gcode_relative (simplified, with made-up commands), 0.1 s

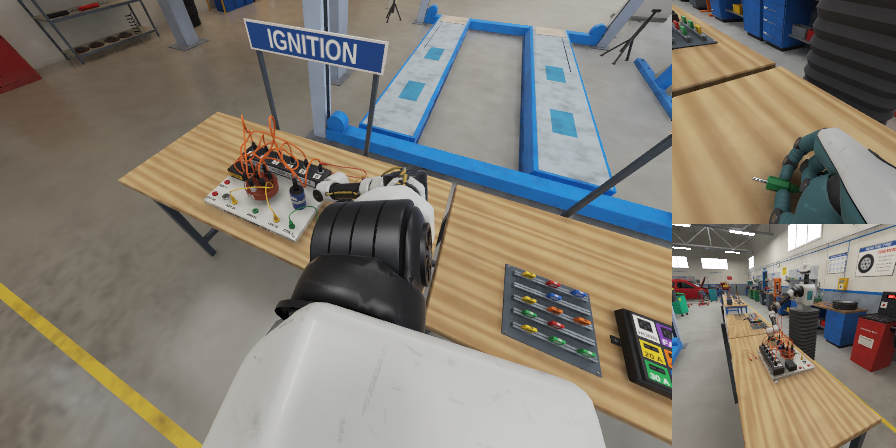R 39 -554 6, -45 -19 -87, -37 93 -1, 1, tips 17 35 106, 21 57 108, 6 45 63, -10 43 56, -22 42 51. Base. Head -73 55. Camera 11 -76 736, 17 -54 -82, -95 -30 0

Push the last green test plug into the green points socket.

G91 G1 X3.8 Y4.0 Z9.7 A-3.0 B1.3 C3.3 S0.0
M100 (thumb) -0.2 -1.9 1.0
M100 (index) -0.3 2.0 1.9
